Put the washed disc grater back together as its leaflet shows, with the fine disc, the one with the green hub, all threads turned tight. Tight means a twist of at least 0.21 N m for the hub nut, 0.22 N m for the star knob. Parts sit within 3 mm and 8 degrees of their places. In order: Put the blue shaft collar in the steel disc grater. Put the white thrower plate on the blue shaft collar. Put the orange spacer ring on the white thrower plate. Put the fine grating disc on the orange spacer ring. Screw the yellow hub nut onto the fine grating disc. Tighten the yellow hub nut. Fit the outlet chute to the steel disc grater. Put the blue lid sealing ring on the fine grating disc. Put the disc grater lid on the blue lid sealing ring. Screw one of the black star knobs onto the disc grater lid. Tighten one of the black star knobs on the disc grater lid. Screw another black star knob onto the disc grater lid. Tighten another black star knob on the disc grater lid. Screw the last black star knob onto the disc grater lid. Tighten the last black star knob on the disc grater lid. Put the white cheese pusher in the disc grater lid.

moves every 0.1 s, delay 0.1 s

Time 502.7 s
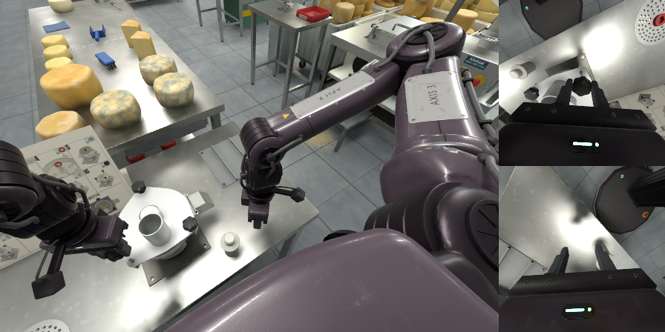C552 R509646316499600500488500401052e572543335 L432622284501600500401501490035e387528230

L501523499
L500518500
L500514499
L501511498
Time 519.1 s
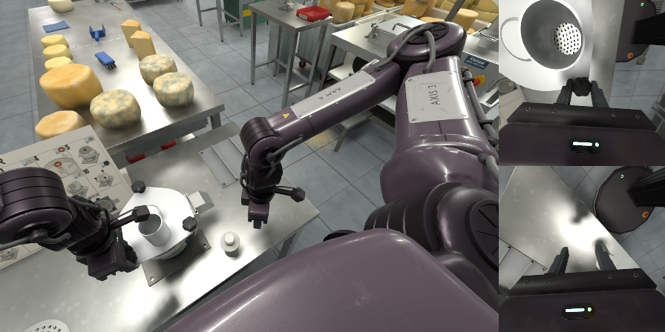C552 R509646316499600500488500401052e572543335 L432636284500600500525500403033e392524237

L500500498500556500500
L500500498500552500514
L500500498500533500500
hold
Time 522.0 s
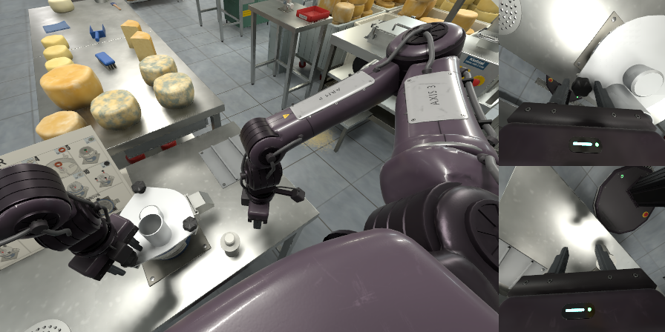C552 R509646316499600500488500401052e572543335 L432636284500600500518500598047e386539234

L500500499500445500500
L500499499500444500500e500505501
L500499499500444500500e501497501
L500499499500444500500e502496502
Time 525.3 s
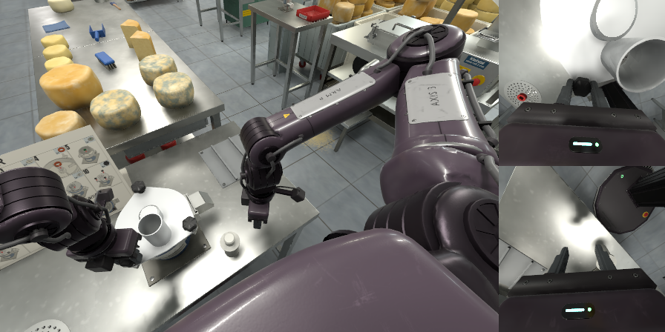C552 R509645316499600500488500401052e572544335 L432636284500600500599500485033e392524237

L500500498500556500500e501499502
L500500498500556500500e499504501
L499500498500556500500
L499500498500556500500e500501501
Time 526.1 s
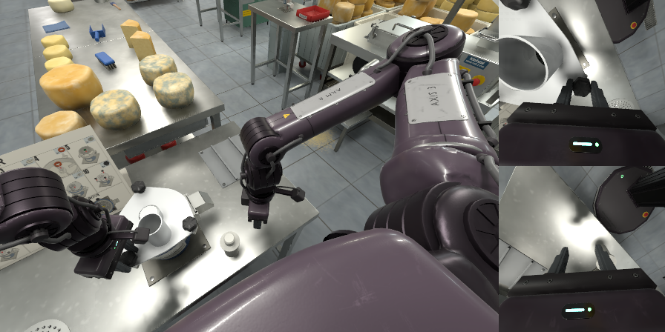C552 R508646316499600500488500401052e572544335 L432636284500600500473500404033e393522237

L499500499500533500500
hold
hold
hold
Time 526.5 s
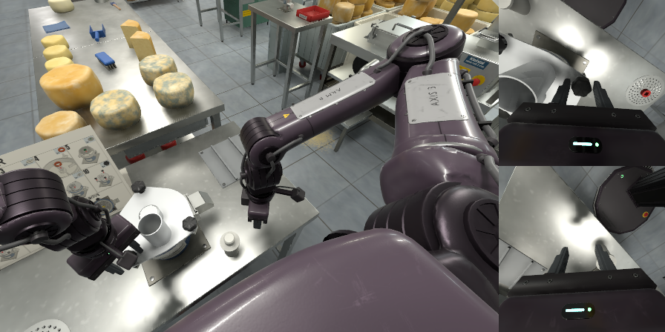C552 R509645316499600500488500401052e572544335 L432636284500600500447500415047e394520238

hold
hold
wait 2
L500499499501477500500
L500499499501453500500
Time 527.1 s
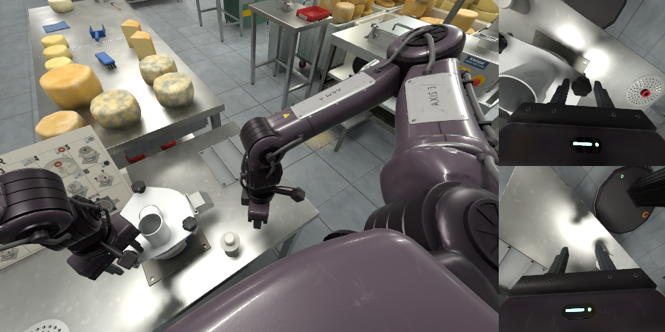C552 R508645316499600500488500401052e572544335 L432636284500600500459500409047e393521237

L500500498500444500500e494511499
L500500499500443500500
L500500499500443500500
L500500499500443500500
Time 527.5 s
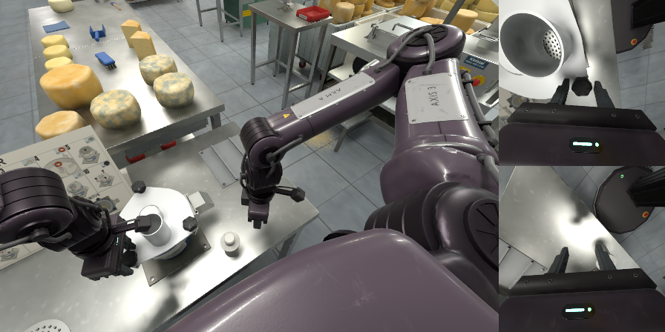C552 R509646316499600500488500401052e572544335 L432636284500600500542500409047e390527236

L500499499500444500500e496510499
L500499499500444500500
L500500498500444500500
L501500499501443500500e496510499
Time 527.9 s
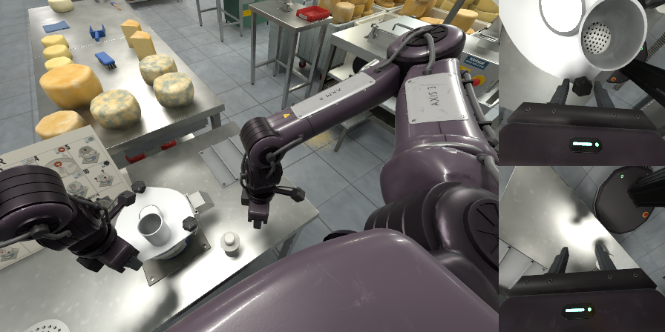C552 R509645316499600500488500401052e572544335 L432636284500600500596500472047e388531235

L500499499501443500500
L500499499500444500500
L500500499500444500500
L500500499500443500500e498509500
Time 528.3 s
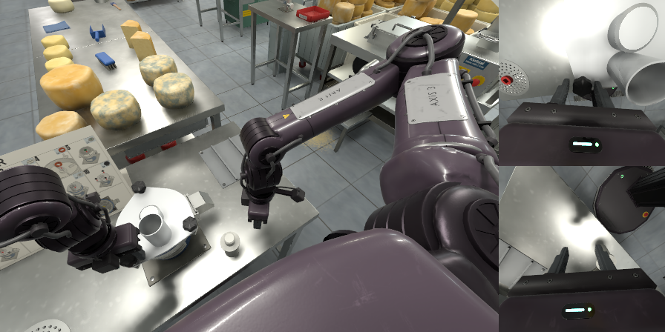C552 R509646316499600500488500401052e572544335 L432636284500600500584500554047e386536234

L501500499500443500500
L501499498500444500500
L500499498500444500500e499507500
L500500498500444500500e502496502
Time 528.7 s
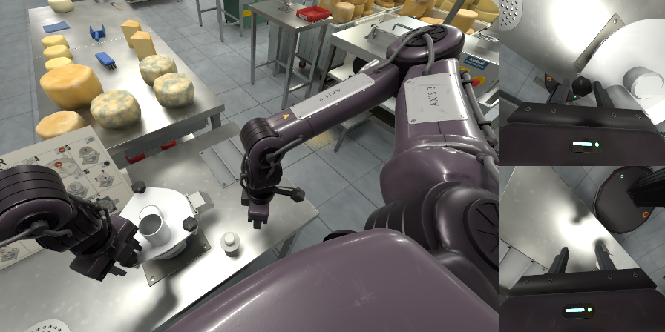C552 R509646316499600500488500401052e572544335 L432636284500600500514500599047e385540233

L500500500500443500500
L500499499500443500500e500504501
L500499499500443500500e502496502
L501500499500448500460
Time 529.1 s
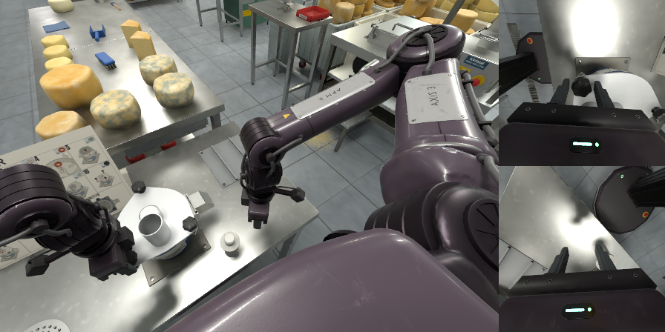C552 R509646316499600500488500401052e572544335 L432636284500600500434500575047e386538234

L501500498500468500460e500500501
L500499498500488500460
hold
hold
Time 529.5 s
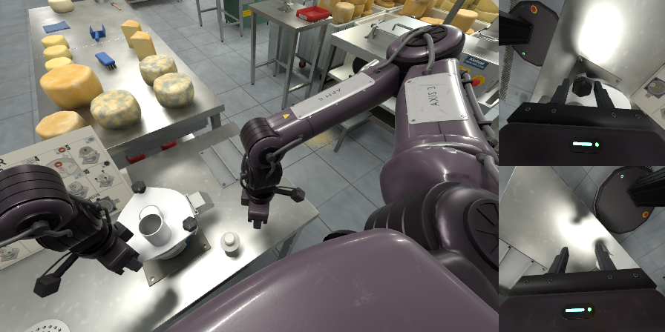C552 R509646316499600500488500401052e572544335 L432636284500600500415500553047e386538234

hold
hold
L500499499501500500460
L500499499501500500490
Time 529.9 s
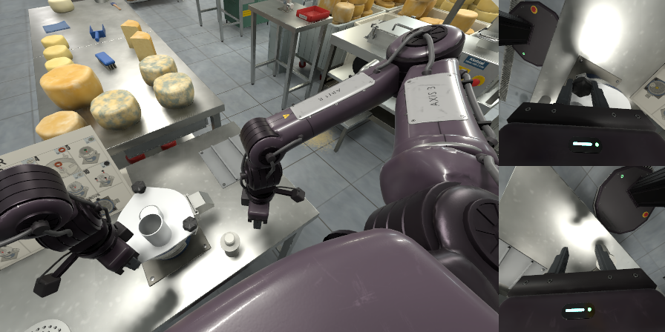C552 R509646316499600500488500401052e572544335 L432636284500600500415500553033e386538234

L500499499500500500490
L500499499500500500490
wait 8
L500499499500524500500
L500499499500547500500
L500499499500555500500e504490503
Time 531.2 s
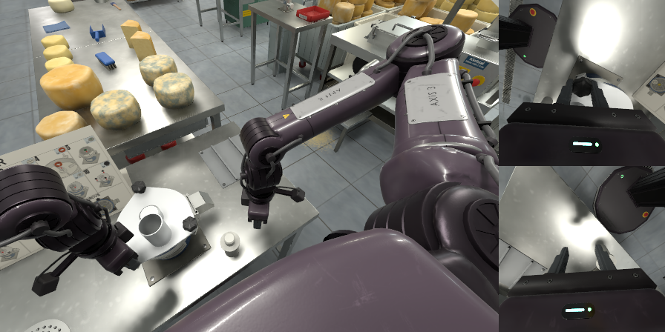C552 R509646316499600500488500401052e572544335 L432636284500600500431500572033e386538234

L500499499500555500500
L500499499500555500500
L501499499500556500500e504489503
L501499498500556500500
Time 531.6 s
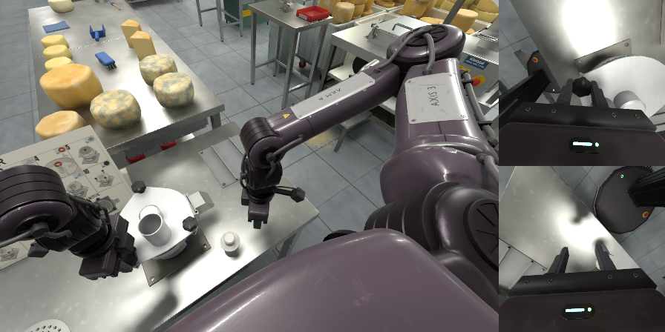C552 R509646316499600500488500401052e572544335 L432636284500600500507500600033e388533235

L501499498500556500500
L500499498500556500500e505489503
L500499498500555500500
L500499498500555500500
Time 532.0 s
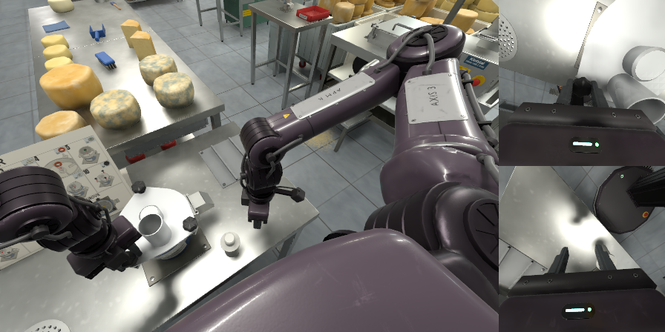C552 R509646316499600500488500401052e572544335 L432636284500600500579500561033e390528236

L500499498500556500500e507489504
L500499498500556500500
L500499498500555500500
L500499498500555500500e501499501
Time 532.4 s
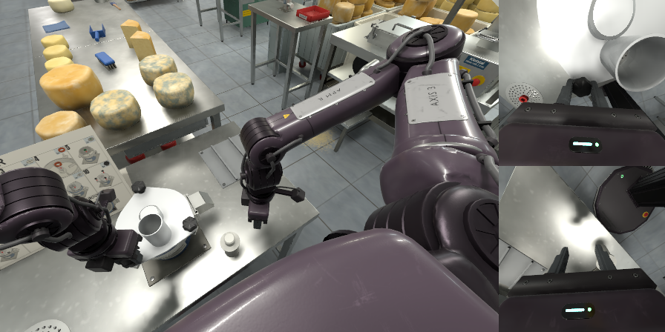C552 R509646316499600500488500401052e572544335 L432636284500600500598500482033e392524237

L499499498500556500500
L499499498500556500500e500501501
L499499498500552501500e498503500
L499499498500533500500
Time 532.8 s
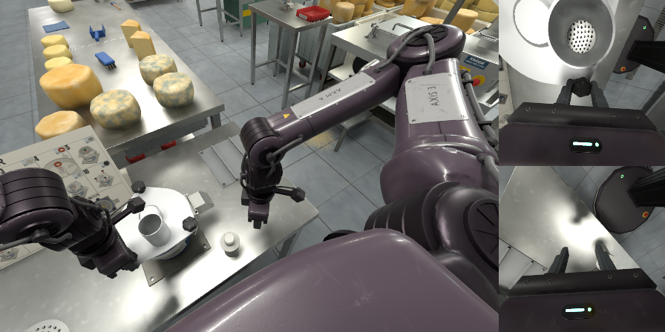C552 R508646316499600500488500401052e572544335 L432636284500600500554500416033e392524237

L499499498500514500500
L500499499
hold
L501499499500502500512
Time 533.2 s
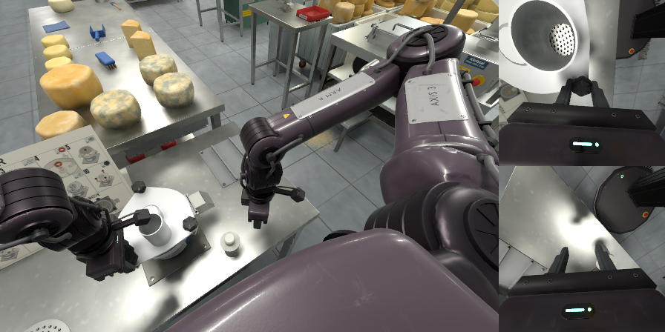C552 R509646316499600500488500401052e572544335 L432636284500600500537500407034e392524237

hold
hold
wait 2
L500499499
hold
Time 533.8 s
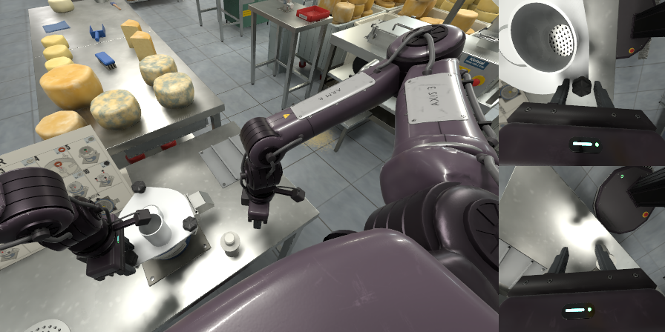C552 R509646316499600500488500401052e572544335 L432636284500600500536500407047e392524237

hold
L499485498501500500500
R499499498 L497472496
R490499491 L486474486
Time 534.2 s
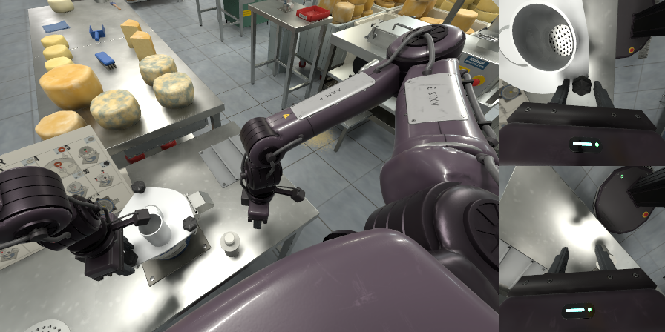C552 R509646316499600500488500401052e572544335 L432631283500600501536501407047e392521233

R479499484 L472485475e483503460
R466498477 L462502468e475523453
R460498473 L458517466e476532453
R464500476 L458525465e482535454
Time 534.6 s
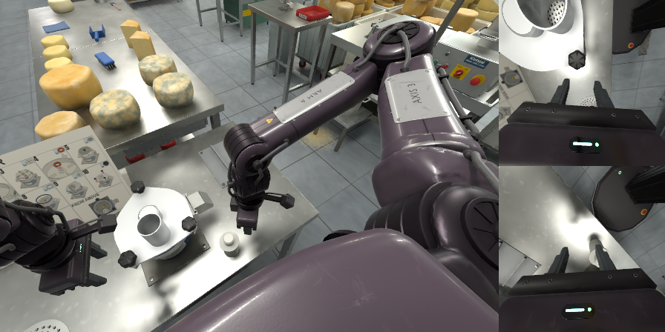C552 R497645309499600500488500401052e553544339 L419628273500600501536501407047e382528213

R475501482 L460527466e488535454
R489500490 L463526468e493534455
R498500497500500500500 L466524470e498531458
L472520475
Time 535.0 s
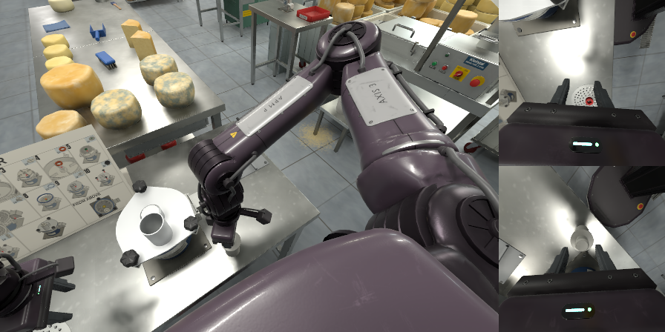C552 R489646303500600500488500401052e544545340 L402640259501600501536500407047e380543193

R502500500 L480515482
L489507491
hold
hold
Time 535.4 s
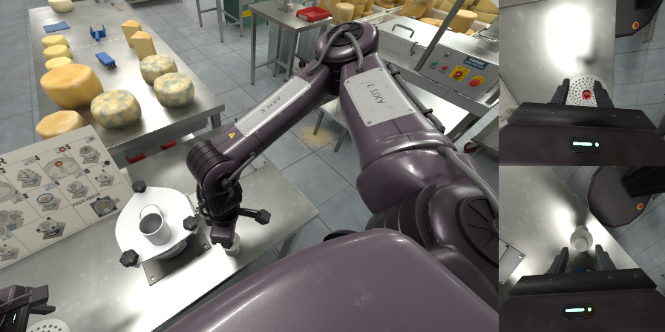C552 R489646303500600500488500401052e544545340 L394646253500600501536500407047e381546187

hold
hold
hold
L502499500
R502499500
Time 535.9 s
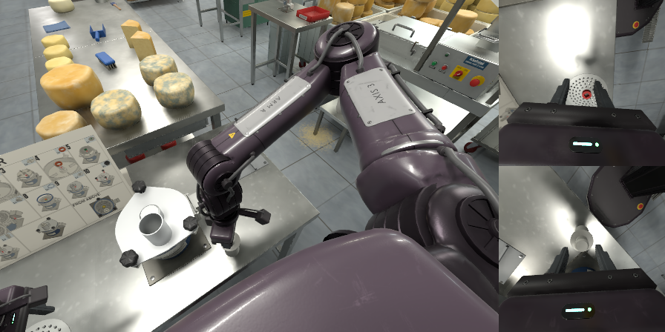C552 R489646303500600500488500401052e543545340 L394646253500600500536500407047e380546187

L502499500
L502499500
hold
hold
R501510499
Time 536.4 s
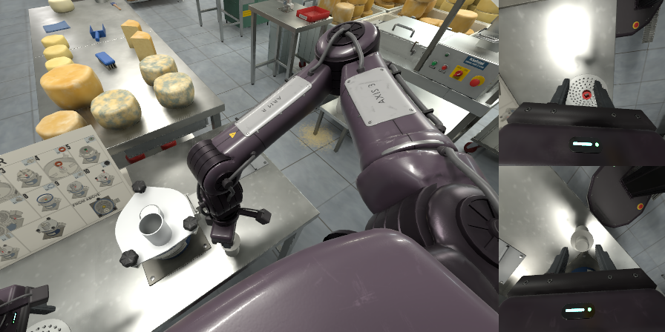C552 R489646303500600500488500401052e544545340 L394646253500600500536500407047e380546187

R500521499
R501525500
R501521500
R502512500
